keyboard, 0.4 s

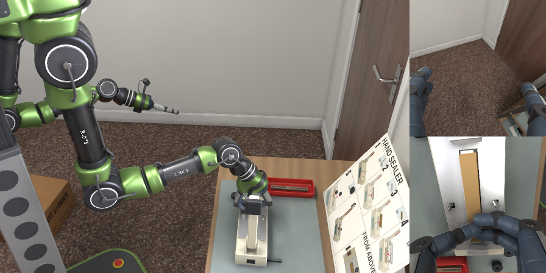R 113 942 877, 3 100 -2, -99 3 13, 0, tips 0 -4 128, 12 3 130, -12 3 130. L -198 853 1350, 52 57 63, 77 0 -63, 126, tips 0 75 145, 12 -74 147, -12 -74 147. Base. Camera 1010, -2 60 80, 100 3 0

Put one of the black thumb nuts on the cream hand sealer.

R> r1 z31 thumb 0 -18 2 index 0 16 1 middle 0 17 1
